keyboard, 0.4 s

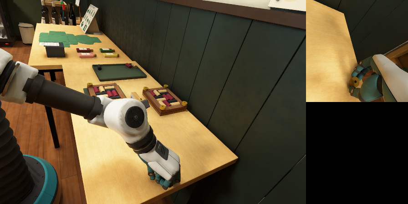R 81 414 271, 0 100 0, 98 0 -19, 20, tips 15 29 125, 24 64 125, 6 65 125, -10 40 66, -21 39 59. Base. Camera 430, 8 53 84, 99 -15 0

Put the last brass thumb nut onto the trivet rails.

> d1 r26 w1 x17 thumb 1 8 -4 index -1 -3 -2 middle 0 -3 -2 ring 0 0 -2 little 0 0 -2
